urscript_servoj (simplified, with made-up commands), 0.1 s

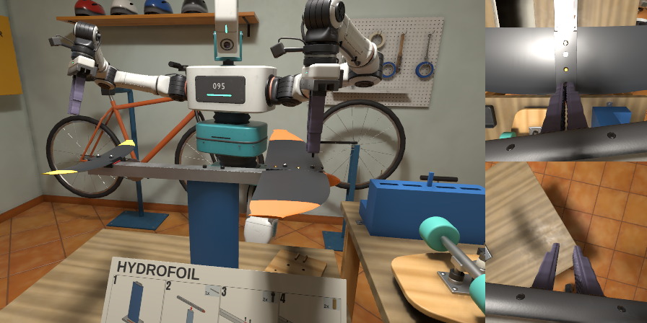R joints 109 71 -78 108 -87 103 62, 457 -370 480, 32 -2 -95, -41 -91 -12, 24. L joints 113 57 -95 75 -81 107 -48, 501 412 448, 0 0 -100, -92 -39 0, 4. Torso joints 379. Base. Camera 1127 520 588, -88 -38 -27, -40 92 1
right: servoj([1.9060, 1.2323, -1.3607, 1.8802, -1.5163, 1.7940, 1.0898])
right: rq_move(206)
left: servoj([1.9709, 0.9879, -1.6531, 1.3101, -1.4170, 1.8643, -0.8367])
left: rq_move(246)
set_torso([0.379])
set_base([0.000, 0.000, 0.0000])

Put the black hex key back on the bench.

right: servoj([1.8769, 1.1552, -1.3228, 1.8595, -1.3892, 1.7620, 1.1247])
right: rq_move(196)
left: servoj([1.9892, 0.9954, -1.6101, 1.3670, -1.3727, 1.8690, -0.8727])
left: rq_move(255)
set_base([0.000, 0.000, 0.0003])
